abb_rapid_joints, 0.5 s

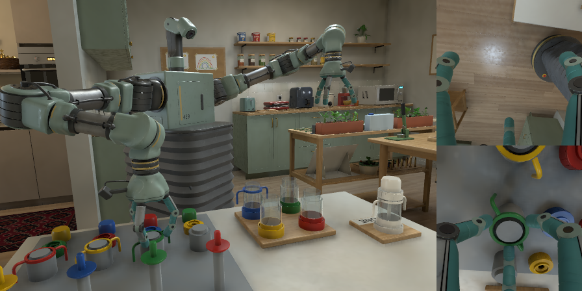R joints 75 84 -91 119 -127 92 72, 344 -439 61, 0 0 -100, -47 89 0, 53, tips 0 -35 146, 30 17 146, -30 17 146. L joints 117 47 -100 81 -120 129 -102, 526 338 336, 0 0 -100, 0 -100 0, 142, tips 0 82 147, 71 -41 147, -71 -41 147. Torso joints 322. Base. Camera 858 -842 373, -60 78 -17, 80 60 -4
T_ROB_R: MoveAbsJ [75.0,83.7,-91.3,119.4,-126.8,91.6,71.9], vmax, fine, tool0;
T_ROB_R: g_MoveTo 52.6;
T_ROB_R: Set_thumb [0.0,-34.6,146.1];
T_ROB_R: Set_index [29.8,16.9,145.8];
T_ROB_R: Set_middle [-29.7,16.8,145.8];
T_ROB_L: MoveAbsJ [117.2,47.3,-100.1,80.9,-119.6,128.8,-102.4], vmax, fine, tool0;
T_ROB_L: g_MoveTo 142.1;
T_ROB_L: Set_thumb [0.0,82.0,146.6];
T_ROB_L: Set_index [71.1,-41.0,146.5];
T_ROB_L: Set_middle [-71.1,-41.0,146.5];
Set_torso [322.2];
Set_base [0.0,0.0,0.0];

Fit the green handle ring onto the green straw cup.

T_ROB_R: MoveAbsJ [82.5,79.6,-85.4,124.6,-127.7,106.4,77.0], vmax, fine, tool0;
T_ROB_R: g_MoveTo 38.0;
T_ROB_R: Set_thumb [0.0,-24.6,143.2];
T_ROB_R: Set_index [16.7,9.6,141.4];
T_ROB_R: Set_middle [-16.9,9.4,141.3];
T_ROB_L: MoveAbsJ [117.1,47.3,-100.2,80.8,-119.6,128.7,-102.5], vmax, fine, tool0;
